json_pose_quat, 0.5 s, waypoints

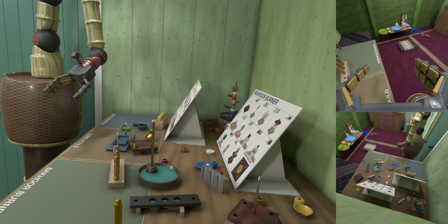R 274 -367 208, -29 -77 -57, -94 35 0, 132. Base. Camera 710 -1237 374, -2 97 -22, 100 3 6
{"arm": {"position": [0.274, -0.367, 0.208], "rotation": [0.381, 0.507, -0.727, 0.265], "gripper": 0.132}, "base": [0.000, 0.000, 0.000]}

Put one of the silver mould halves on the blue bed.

{"arm": {"position": [0.274, -0.366, 0.124]}}
